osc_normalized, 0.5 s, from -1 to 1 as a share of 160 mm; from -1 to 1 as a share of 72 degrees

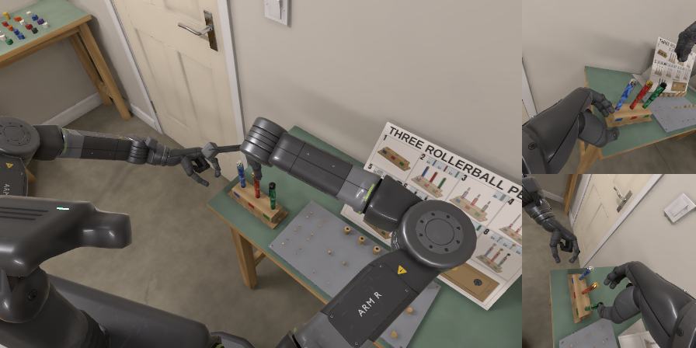R 495 -73 232, 0 0 -100, 92 39 0, 40, tips 15 19 125, 24 74 126, 7 74 125, -10 40 66, -21 39 60. L 535 91 82, -34 -75 -57, -91 42 -1, 29, tips 15 -25 125, 24 -69 126, 6 -69 126, -10 -40 66, -21 -39 59. Base. Camera 17 -259 868, 57 21 -79, 29 -96 -5

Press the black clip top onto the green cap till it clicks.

done
